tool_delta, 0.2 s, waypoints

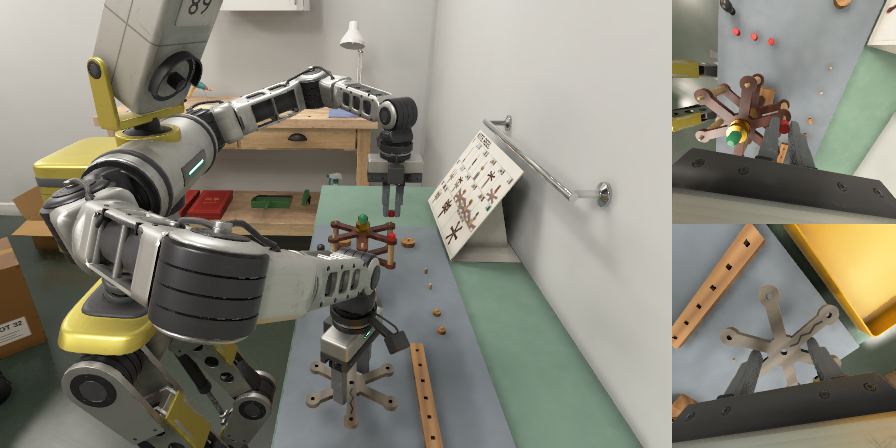R 26 542 522, 0 100 0, -54 0 -84, 62. L 121 392 862, 0 100 0, 100 0 -3, 14. Base. Camera 1386, 0 44 90, 100 0 0

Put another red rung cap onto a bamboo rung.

R500500500500500500495 L501500506500500500486 B500500500
